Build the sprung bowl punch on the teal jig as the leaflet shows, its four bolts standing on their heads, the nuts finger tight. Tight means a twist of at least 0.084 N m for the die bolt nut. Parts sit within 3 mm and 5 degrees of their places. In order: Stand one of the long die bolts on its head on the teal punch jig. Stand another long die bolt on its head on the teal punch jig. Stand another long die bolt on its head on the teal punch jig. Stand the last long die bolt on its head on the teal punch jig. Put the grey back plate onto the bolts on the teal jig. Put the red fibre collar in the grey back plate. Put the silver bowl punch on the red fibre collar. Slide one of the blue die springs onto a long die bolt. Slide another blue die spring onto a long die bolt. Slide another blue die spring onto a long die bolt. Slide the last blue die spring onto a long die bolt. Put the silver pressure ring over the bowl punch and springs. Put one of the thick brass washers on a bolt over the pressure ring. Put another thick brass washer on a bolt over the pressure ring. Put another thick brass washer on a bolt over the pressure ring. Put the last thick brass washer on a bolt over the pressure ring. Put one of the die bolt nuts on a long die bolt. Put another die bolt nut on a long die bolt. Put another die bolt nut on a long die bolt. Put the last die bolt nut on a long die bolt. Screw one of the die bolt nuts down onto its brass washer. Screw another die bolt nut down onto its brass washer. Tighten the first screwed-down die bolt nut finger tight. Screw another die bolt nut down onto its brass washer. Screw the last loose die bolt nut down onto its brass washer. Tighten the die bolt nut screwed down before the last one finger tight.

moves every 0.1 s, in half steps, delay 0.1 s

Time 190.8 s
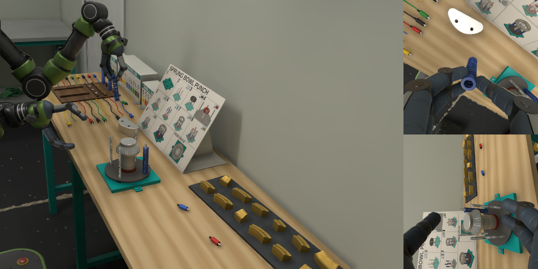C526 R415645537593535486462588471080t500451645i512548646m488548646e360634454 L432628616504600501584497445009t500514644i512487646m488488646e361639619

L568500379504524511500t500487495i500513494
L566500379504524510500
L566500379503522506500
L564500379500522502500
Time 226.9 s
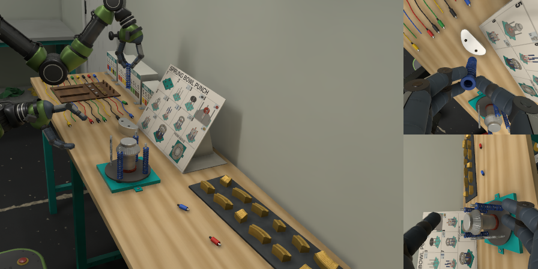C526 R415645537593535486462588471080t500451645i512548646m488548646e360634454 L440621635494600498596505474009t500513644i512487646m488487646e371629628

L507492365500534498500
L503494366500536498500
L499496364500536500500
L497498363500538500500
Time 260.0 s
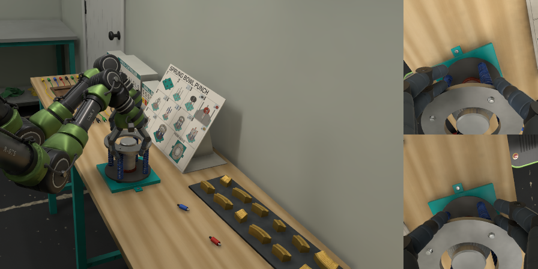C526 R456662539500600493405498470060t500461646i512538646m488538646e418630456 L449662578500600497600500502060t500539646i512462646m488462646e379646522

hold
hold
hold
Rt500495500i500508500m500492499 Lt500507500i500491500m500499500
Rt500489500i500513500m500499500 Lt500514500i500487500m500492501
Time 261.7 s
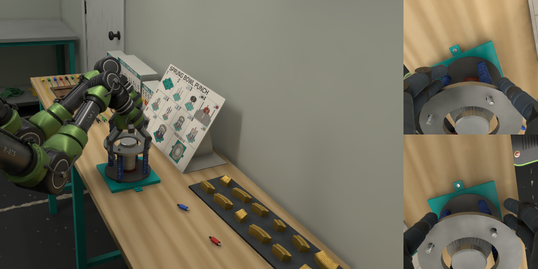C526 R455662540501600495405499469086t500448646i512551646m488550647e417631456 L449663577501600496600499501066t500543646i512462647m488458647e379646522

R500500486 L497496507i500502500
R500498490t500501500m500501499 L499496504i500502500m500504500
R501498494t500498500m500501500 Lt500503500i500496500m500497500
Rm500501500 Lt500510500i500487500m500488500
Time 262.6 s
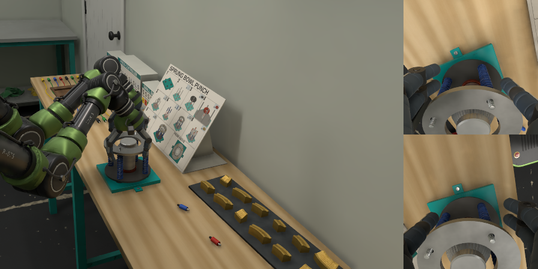C526 R456662538501600495405499469086t500448646i512551646m488551647e418632455 L449663579501600496600499501082t500550646i512451647m488451647e379645523

R497472496 L498480500
R496448490500500498500 L497460507
R486430466497496492500 L493442515500494500500
R477434437493492483500 L488444524500484502500
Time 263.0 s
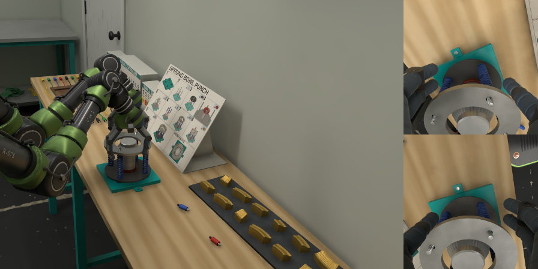C526 R455657537501600495405500469086t500448646i512551646m488551647e417631455 L449659579501600496600499501086t500552646i512450647m488449647e380644525

R467452402487486474500 L484466537502468502500
R464472376482482467500 L481496544505454503500
R466488362479480461500 L480524548505446503500
R471494357476478457500 L482542548505446503500
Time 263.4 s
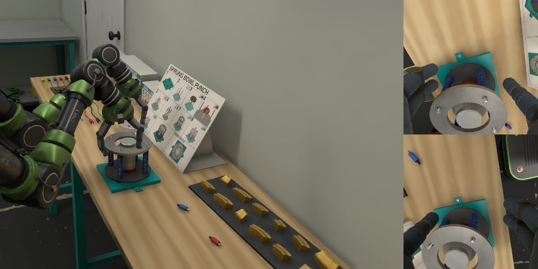C526 R451650521517598489409511461086t500448646i512551646m488551647e410641444 L446655586500600497598500520086t500552646i512450647m488449647e381643527

R475496356476478455500 L483548542505452503500
R479496355476476455500 L486550535505460503500
R483498353476476455500 L488540526504470501500
R487498352474476454500 L493530517504478501500
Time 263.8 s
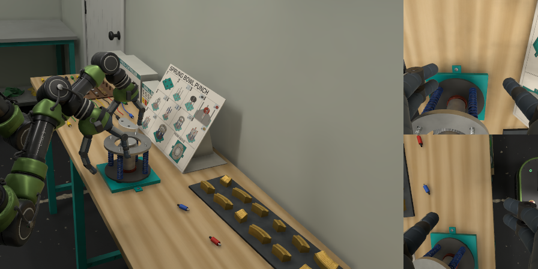C526 R447649498543588481420528447086t500448646i512551646m488551647e403653423 L444663594499600498589502546086t500552646i512450647m488449647e379644526

R493498353473476452500 L495514509
R497498352473476452500
R503500353473476452500 L498500498
R507500355473474450500
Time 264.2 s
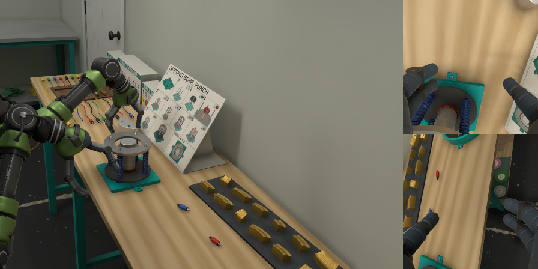C526 R446648473568570478438538431086t500448646i512551646m488551647e401658393 L443666596499600500585501552086t500552646i512450647m488449647e378644525

R514502356473474450500 L499498496500500500500
R520502355473472448500
R526502357475472448500 L500498498
R533502360475472448500
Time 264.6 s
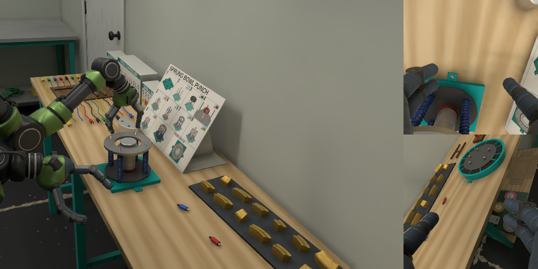C526 R449648448589543482463541417086t500448646i512551646m488551647e407651357 L443666596499600499585501552086t500552646i512450647m488449647e378644525

R537502374475476451500
R540502390478478457500
R534502417482484467500
R527504443486488476500
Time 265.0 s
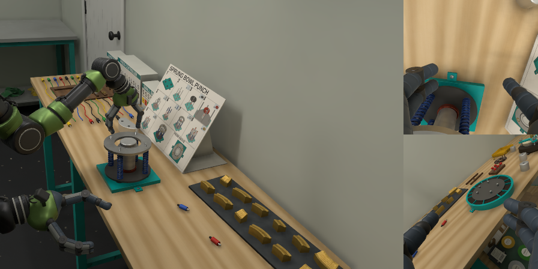C526 R456647428599515492487536408086t500448646i512551646m488551647e407634329 L443666595499600500585501552086t500552646i512450647m488449647e378644525

R515502469
hold
hold
hold
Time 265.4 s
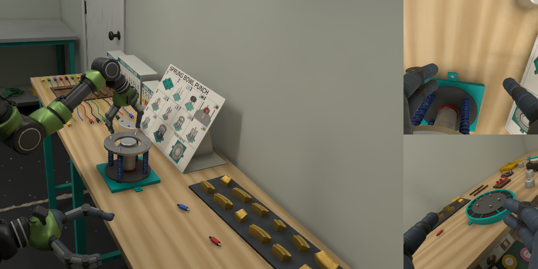C526 R459647422600507495493533406086t500448646i512551646m488551647e398630324 L443666596499600500585501552086t500552646i512450647m488449647e378644525

hold
hold
hold
hold
R496500501
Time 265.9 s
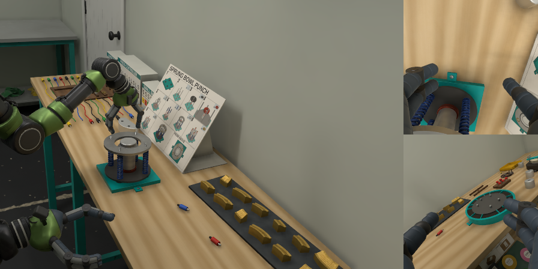C526 R459647422600507495493533406086t500448646i512551646m488551647e398630324 L443666596499600500585501552086t500552646i512450647m488449647e378644525

L498500500
hold
R498500500
hold
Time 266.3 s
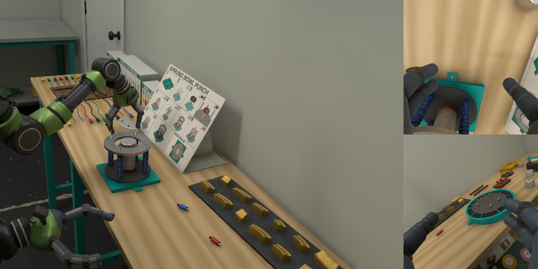C526 R459648423600507495493533406086t500448646i512551646m488551647e399631324 L443666596499600500585501552086t500552646i512450647m488449647e378644525

hold
B500502500
B501507500
B503515500
B504523500
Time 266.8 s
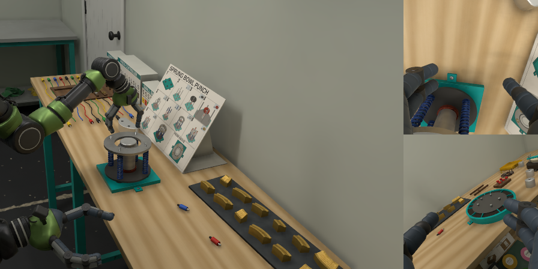C526 R458648424600507495493533406086t500448646i512551646m488551647e398631327 L442666597498600500585501552086t500552646i512450647m488449647e377644528

B506532500
B507539500
B508546499
B509552499
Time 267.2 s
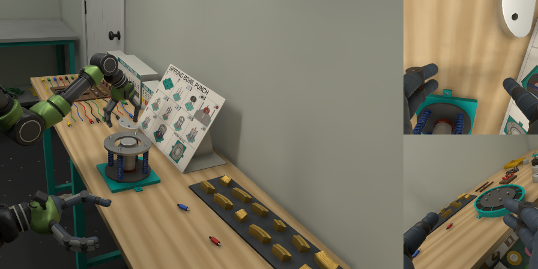C526 R453648440600507495493533406086t500448646i512551646m488551647e393631342 L437666613499600500585501552086t500552646i512450647m488449647e372644543

B510557499
B510562500
B511566500
B512569500
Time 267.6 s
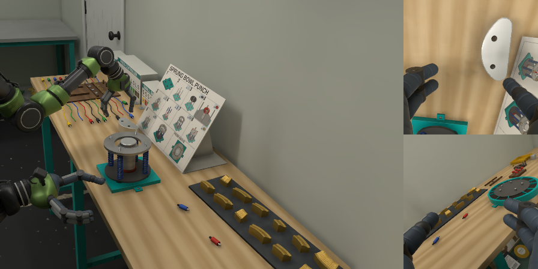C526 R444648464600507495493533406086t500448646i512551646m488551647e384631366 L429666637498600500585501552086t500552646i512450647m488449647e364644567

B513571499
B513573499
B513573499
B512572499
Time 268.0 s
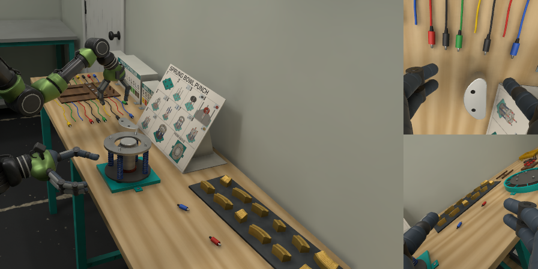C526 R434648493600507495493533406086t500448646i512551646m488551647e374631395 L419666666499600500585501552086t500552646i512450647m488449647e354644596

B512571499
B512569500
B511565500
B510561500
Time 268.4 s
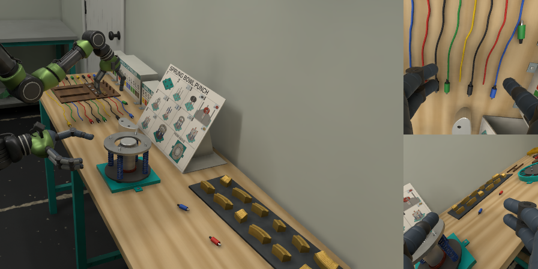C526 R424647521600507495493532406086t500448646i512551646m488551647e364631423 L409666694499600499586501552086t500552646i512450647m488449647e344644624

B510556499
B509551499
B508544499
B506537500
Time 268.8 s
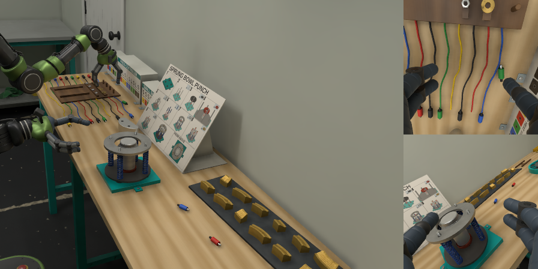C526 R417647542600507494492532406086t500448646i512551646m488551647e357631444 L403667715499600499586501552086t500552646i512450647m488449647e337644645

B505529500
B504522500
B503514500
hold
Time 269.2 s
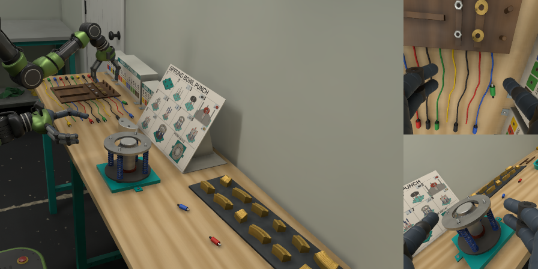C526 R414647551600507494492532406086t500448646i512551646m488551647e353631453 L399666724499600499586501552086t500552646i512450647m488449647e334644654

hold
hold
hold
hold
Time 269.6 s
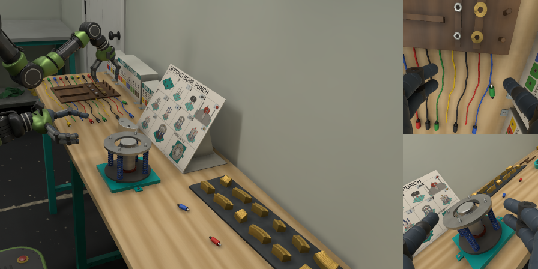C526 R414648550600507494492533406086t500448646i512551646m488551647e353631453 L400666723499600500586501552086t500552646i512450647m488449647e334644654

hold
L494520511t500496500i500504500m500504500
L488540524500498500500t500488500i500511500m500512500
L477562543i500511500m500512500
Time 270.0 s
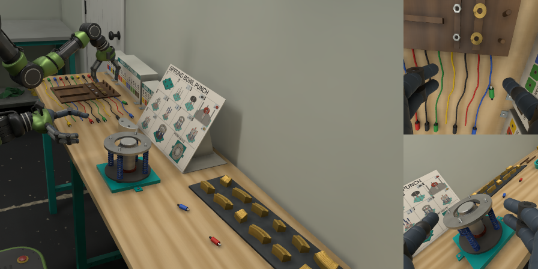C526 R414648551600507494492533406086t500448646i512551646m488551647e353631453 L399669726499600499585502552078t500548646i512453647m488453647e334645654

L469572556500498498500t500488500i500512500m500512500
L470568552t500488500i500512500m500512500
L478556536t500488500i500512500m500512500
L487534518t500488500i500512500m500512500
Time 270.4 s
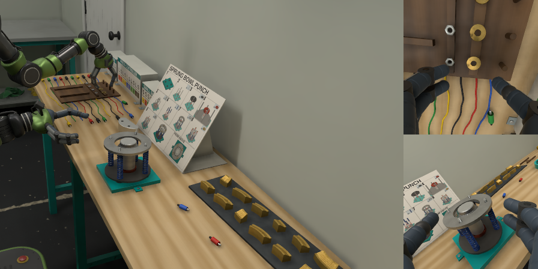C526 R414648551600507494492533406086t500448646i512551646m488551647e353631453 L395681734499600499585501553048t500533646i512468647m488468647e331644657

Lt500498500i500502500m500501500
Lt500493498i500506499m500505499
Lt500498500i500502500m500502500
Lt500492498i500506499m500506499
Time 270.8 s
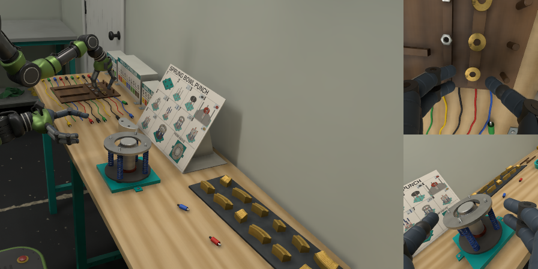C526 R414648551600507494492533406086t500448646i512551646m488551647e353631453 L394683735499600499585501553034t500525645i512475647m488474646e331644657

Lt500498500i500503500m500502500
Lt500497499i500503499m500503499
Lt500501501i500501500m500502500
Lt500497500i500503500m500503500
Lt500492498i500507499m500506499
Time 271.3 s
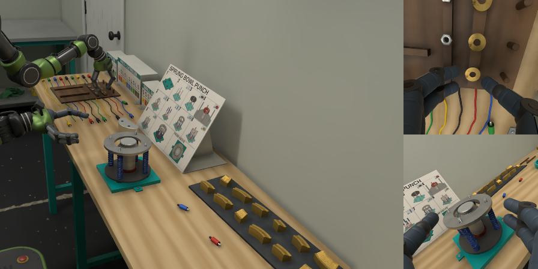C526 R414648551600507494492533406086t500448646i512551646m488551647e353631453 L394683735499600499585501553027t500522645i512478646m488478646e331644657

Lt500499500i500501500m500501500
Lt500503501i500498501m500499501
Li500496501m500497501
Lt500503501
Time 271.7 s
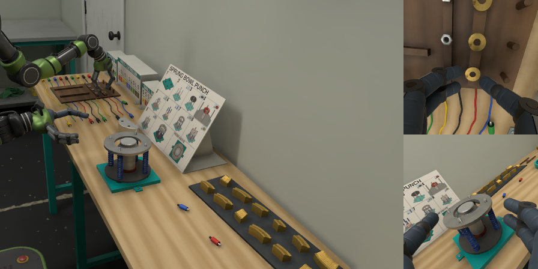C526 R414648551600507494492533406086t500448646i512551646m488551647e353631453 L394683735499600499585501553025t500522645i512479647m488479646e331644657

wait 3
L500498498
hold
hold
L502512500
L504526501
L504534501500500502500
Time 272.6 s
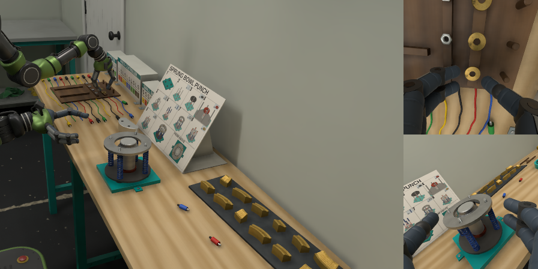C526 R414648551600507494492533406086t500448646i512551646m488551647e353631453 L394684735499600499585501553028t500523645i512478647m488478646e331644657

L502530502
L500518500
hold
hold
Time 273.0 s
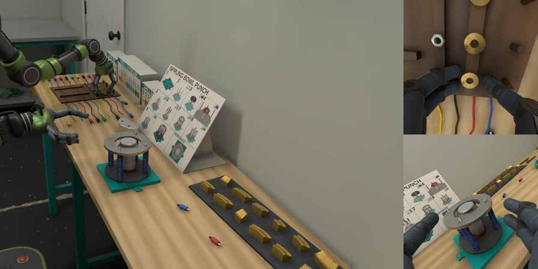C526 R414648551600507494492533406086t500448646i512551646m488551647e353631453 L395688735499600499585502553027t500522645i512478647m488478646e331644657

hold
Lt500501501
Lt500502501
Lt500496500i500505500m500505500
hold
Lt500495500i500505500
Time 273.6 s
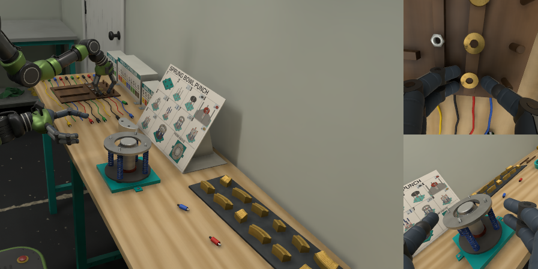C526 R414648551600507494492533406086t500448646i512551646m488551647e353631453 L395688735499600500585501553024t500521645i512480647m488480647e331644657

Lt500499500i500501500m500501500
Lt500495499i500504499m500503499
Lt500492497i500506498m500506498
Lt500491497i500507498m500506498
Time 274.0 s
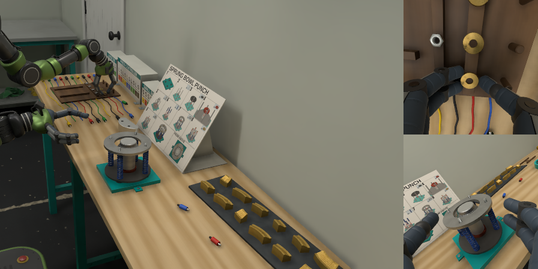C526 R414648551600507494492533406086t500448646i512551646m488551647e353631453 L395688735499600500585501553018t500518645i512483647m488483646e331644657

hold
Lm500506498
hold
hold
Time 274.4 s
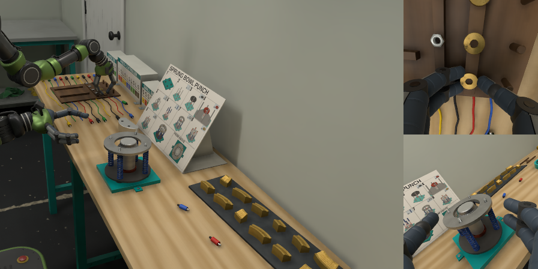C526 R414648551600507494492533406086t500448646i512551646m488551647e353631453 L395688735499600500585501553016t500517644i512484646m488484646e331644657

L498478498
L499454492
L511428468500510500500
L524420437500520500500
L535422407500532500500
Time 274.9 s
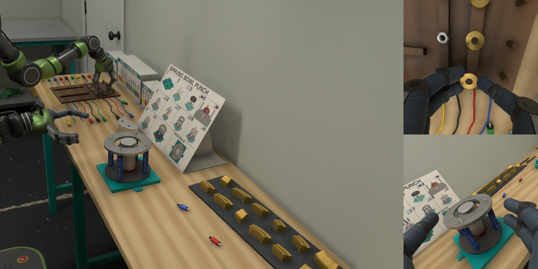C526 R414648551600507494492533406086t500448646i512551646m488551647e353631453 L396681733499600500586501550015t500517644i512484646m488484646e332645656

L538428392500536500500
L541436383498538500500
L543440383498540500500
L544444381498540500500
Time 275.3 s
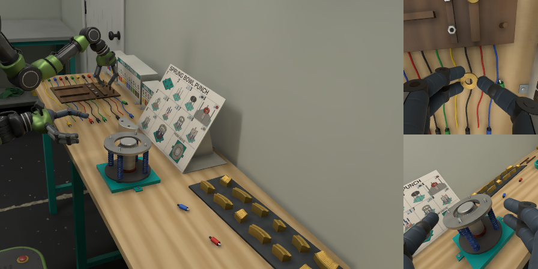C526 R414648551600507494492533406086t500448646i512551646m488551647e353631453 L403669715498600500595501532015t500517644i512484646m488484646e334647650

L546446380498542500500
L546448378498542500500
L546450378498542500500
L544454377498540500500
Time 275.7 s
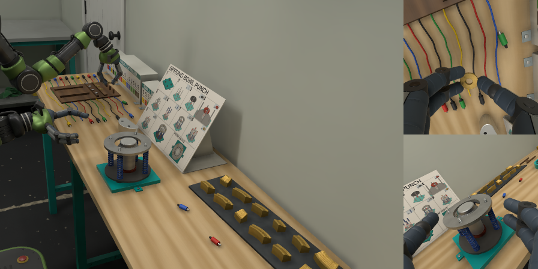C526 R414648551600507494492533406086t500448646i512551646m488551647e353631453 L411660694498600500600502507015t500517644i512484646m488484646e337647644

L544456377498540498500
L546460376498542498500
L546462376498542498500
L547464374500542500500
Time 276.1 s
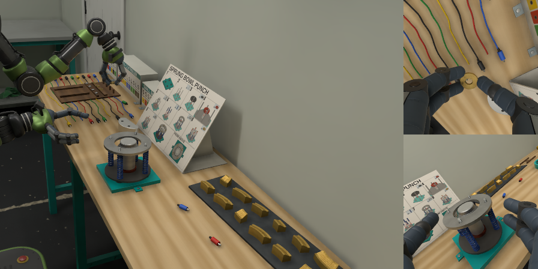C526 R414648551600507494492533406086t500448646i512551646m488551647e353631453 L419653673499600500599501483015t500517644i512484646m488484646e342646639

L545466374500542500500
L547470374500542500500
L545472374498542500500
L547476372498542500500
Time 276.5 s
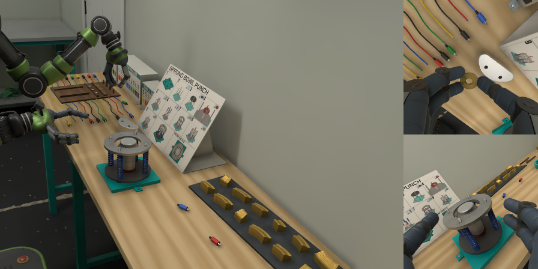C526 R414648551600507494492533406086t500448646i512551646m488551647e353631453 L427647652499600501591502459015t500517644i512484646m488484646e349644633

L545480373498544500500
L547482372498544498500
L547486372498544500500
L547488372498544498500
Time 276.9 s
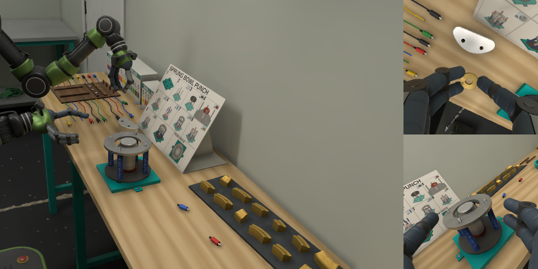C526 R414648551600507494492533406086t500448646i512551646m488551647e353631453 L435644630499600501578502437015t500517644i512484646m488484646e357641626

L547490372498544500500
L545494373498544498500
L547496372500542498500
L545500373500542498500
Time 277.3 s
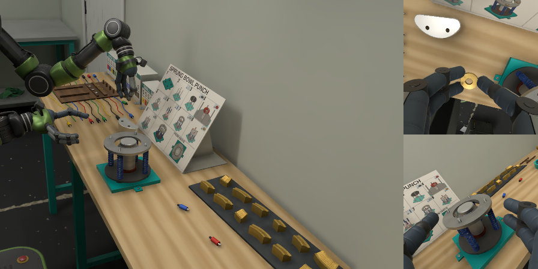C526 R414648551600507494492533406086t500448646i512551646m488551647e353631453 L444643608498600501559502419015t500517644i512484646m488484646e364635618

L547504372500542500500
L545506373498544500500
L547510372498544498500
L545512373498544498500t500494498i500506497
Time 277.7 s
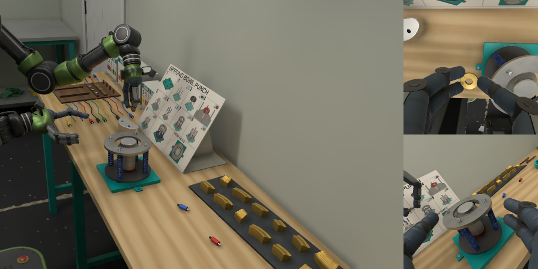C526 R414648551600507494492533406086t500448646i512551646m488551647e353631453 L452644586498600502536502407015t500517644i512484646m488484646e372628608

L545516374500542498500
L544520379500540498500
L539524386498538498500
L533524407498532498500
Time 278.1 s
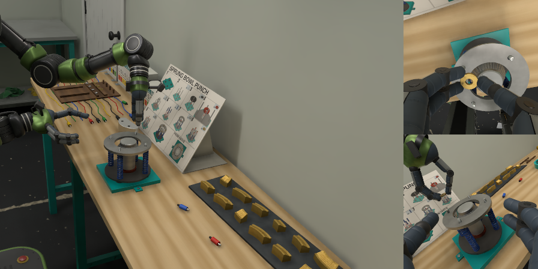C526 R414648551600507494492533406086t500448646i512551646m488551647e354631453 L460647564499600502512502401015t500517644i512485646m488484646e379616598

L523520433498524498500
L512512465
hold
L498500498
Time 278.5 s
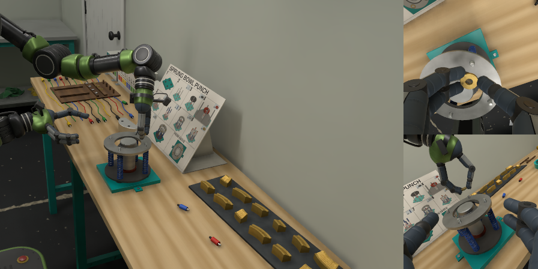C526 R414648551600507494492533406086t500448646i512551646m488551647e354631453 L464650553499600501499501400015t500517644i512485645m488484646e383608594

hold
hold
hold
hold
hold
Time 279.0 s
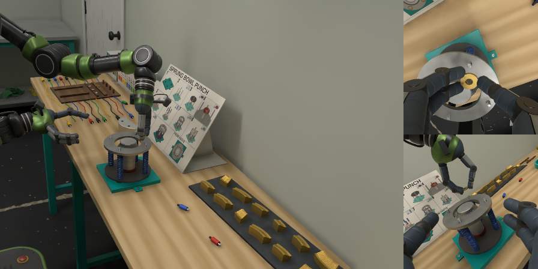C526 R414648551600507494492533406086t500448646i512551646m488551647e354631453 L464650553500600501499501400015t500517644i512485645m488484646e383609594

L496498503
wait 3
L504514501
L511530502
L513538504
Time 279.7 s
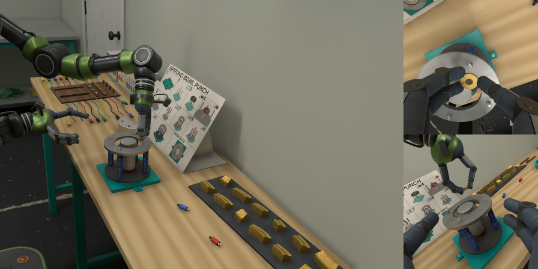C526 R414648551600507494492533406086t500448646i512551646m488551647e354631453 L465652553500600501499501400015t500517644i512485645m488484646e383608594

L509534503
L504524501
L498516500i500505499m500507498
hold
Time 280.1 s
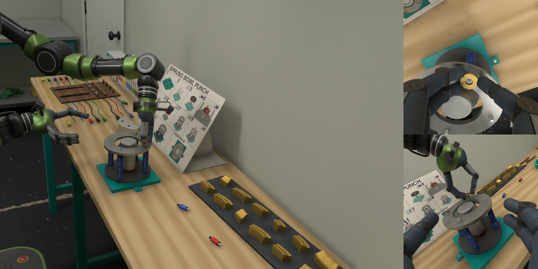C526 R414648551600507494492533406086t500448646i512551646m488551647e354631453 L467658553499600501499501400015t500517644i512485645m488484646e384606594

L496502501
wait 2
Lt500496499i500504499m500505498
Lt500499500i500501500m500502500
Lt500501500i500499500m500499500
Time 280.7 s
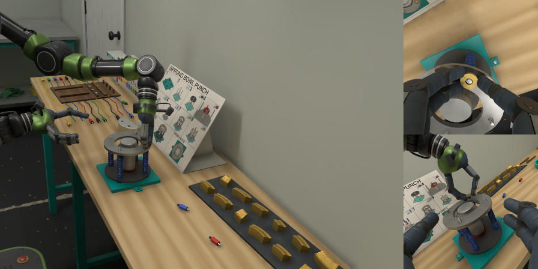C526 R414648551600507494492533406086t500448646i512551646m488551647e353631453 L467658553500600501499501400015t500517644i512484646m488484646e384606594

Lt500502500i500498500m500498500
Lt500503500i500496500m500496500
Lt500505500i500495500m500495500
hold
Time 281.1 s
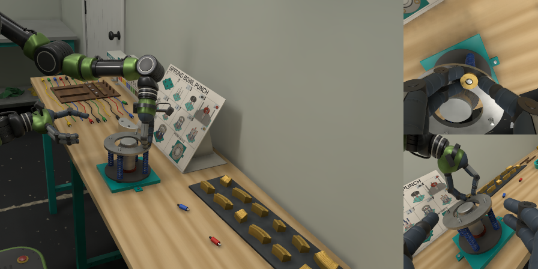C526 R414648551600507494492533406086t500448646i512551646m488551647e353631453 L467658553500600501499501400020t500518644i512482646m488482646e384606594

Lt500504500i500496500m500496500
Lt500503500
Lt500503501i500497501
Lm500498501
hold
Lm500500501
